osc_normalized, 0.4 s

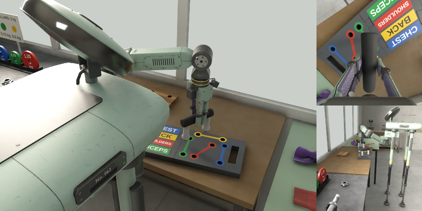R 596 -50 133, 0 1 -100, 37 93 1, 31. Base. Camera -262 -488 791, 69 49 -53, 58 -81 -1

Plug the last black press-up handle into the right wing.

[-0.187, -0.268, -0.073, -0.001, 0.003, 0.152, 1.00, 0.000, 0.000, 0.000]
